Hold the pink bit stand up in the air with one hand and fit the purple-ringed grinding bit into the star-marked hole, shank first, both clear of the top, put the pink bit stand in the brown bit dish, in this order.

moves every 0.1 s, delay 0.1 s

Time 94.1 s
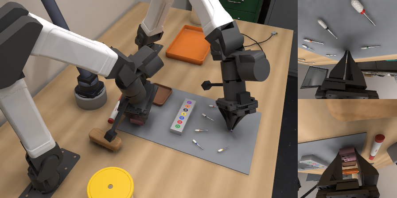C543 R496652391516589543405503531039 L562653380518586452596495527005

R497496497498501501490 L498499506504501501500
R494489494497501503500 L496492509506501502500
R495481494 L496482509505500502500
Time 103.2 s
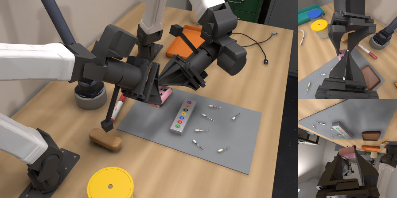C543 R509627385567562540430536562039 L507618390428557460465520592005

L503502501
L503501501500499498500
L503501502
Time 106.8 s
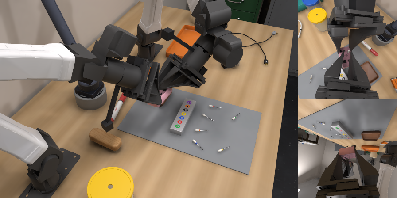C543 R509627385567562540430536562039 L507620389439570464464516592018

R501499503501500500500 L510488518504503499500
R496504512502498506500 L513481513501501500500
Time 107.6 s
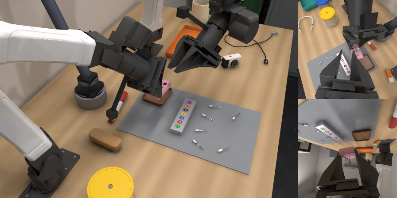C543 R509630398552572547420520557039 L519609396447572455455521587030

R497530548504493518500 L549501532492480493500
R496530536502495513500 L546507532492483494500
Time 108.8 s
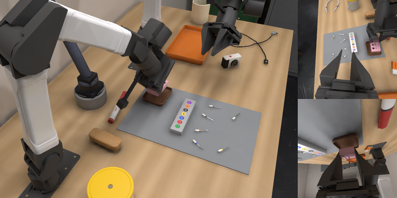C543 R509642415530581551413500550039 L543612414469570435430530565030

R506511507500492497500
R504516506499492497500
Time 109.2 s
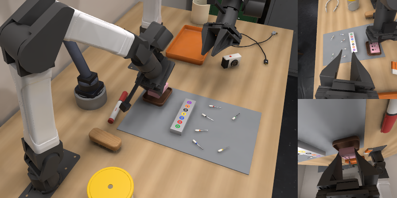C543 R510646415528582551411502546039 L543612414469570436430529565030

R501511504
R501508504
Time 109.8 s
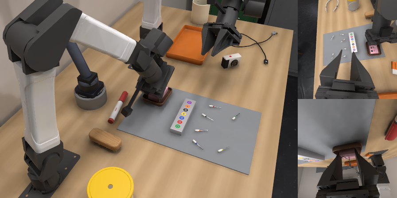C543 R510650416528581551410503544039 L543612414469570436430529565030

hold
hold
R498503499500499501512
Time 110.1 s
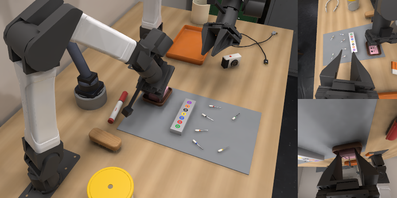C543 R510650416528581551410503544039 L544612414469570436430529565030

R498502500
R498501500
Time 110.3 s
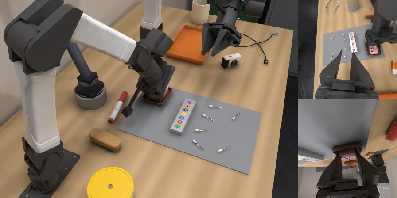C543 R510651416528581551410503544051 L544612414469570436430529565030

R498500501
R496496499499499502500
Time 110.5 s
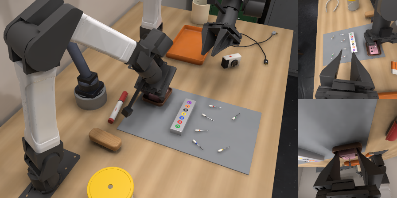C543 R510651416528581551410503544051 L544612414469570436430529565030

R494492496498499503500
R493483493
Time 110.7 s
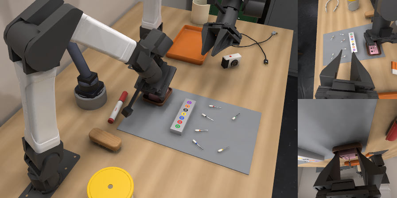C543 R510650416528581551410503544051 L544612414469570436430529565030

R492475490497500503500
R491467488
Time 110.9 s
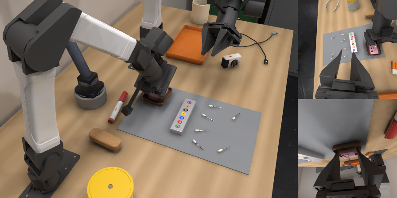C543 R510648415528581551410503544051 L544612414469570436430529565030

R491462487498499502500
R491460486499499502500
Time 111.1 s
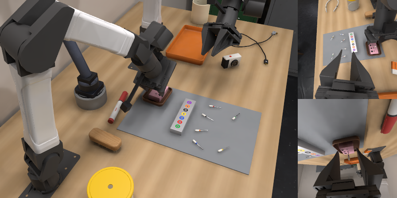C543 R510642415528581551410503544051 L544612414469570436430529565030

R491462487499499501500
R492468489500499501500
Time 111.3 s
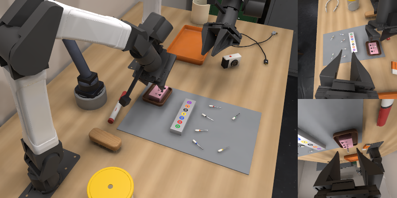C543 R510637414529581551411504544051 L544612414469570436430529565030

R492476492
hold
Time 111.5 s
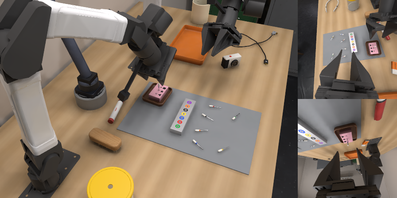C543 R509630412530580552411504545051 L544612414469570436430529565030

R494494496
hold
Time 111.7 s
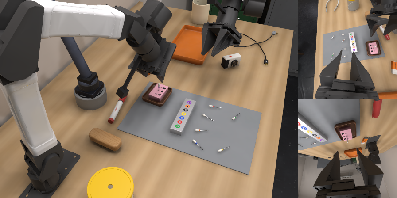C543 R509628412530580552411504545051 L544612414469570436430529565030

R496499498499499501500
hold
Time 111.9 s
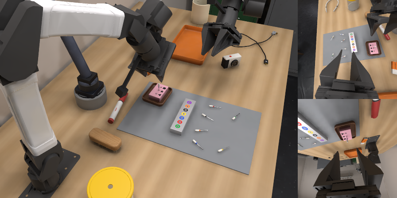C543 R509628411529581552411504545051 L544612414469570436430529565030

hold
R498499499500499500500
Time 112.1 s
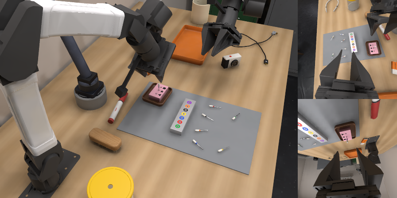C543 R508628411529581551411503545051 L544612414469570436430529565030

hold
hold
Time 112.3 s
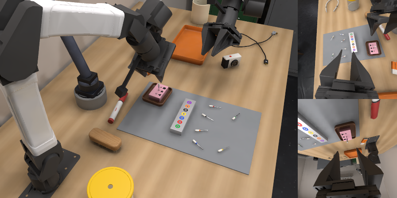C543 R508628411529581552411503545051 L544612414469570436430529565030

hold
hold
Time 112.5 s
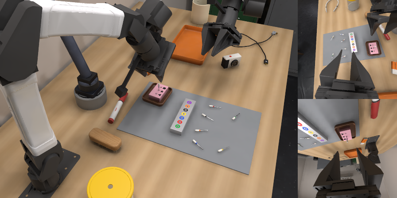C543 R508628411529581552411504545051 L544612414469570436430529565030

hold
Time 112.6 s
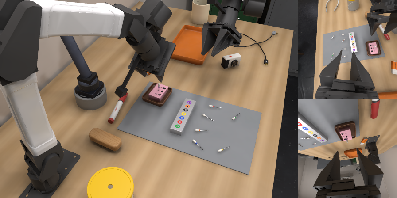C543 R508628411529581552411504545051 L544612414469570436430529565030

hold
hold
hold
hold
hold
hold
hold
hold
hold
hold
hold
hold
hold
hold
hold
hold
hold
hold
hold
hold
hold
hold
hold
hold
hold
hold
hold
hold
hold
hold
hold
hold
hold
hold
hold
hold
hold
hold
hold
hold
hold
hold
hold
hold
hold
R499499499
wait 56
R498500499
hold
hold
hold
hold
hold
hold
hold
hold
hold
hold
hold
hold
hold
hold
hold
hold
hold
hold
hold
hold
hold
hold
hold
hold
hold
hold
hold
hold
hold
hold
hold
hold
hold
hold
hold
hold
hold
hold
hold
hold
hold
done
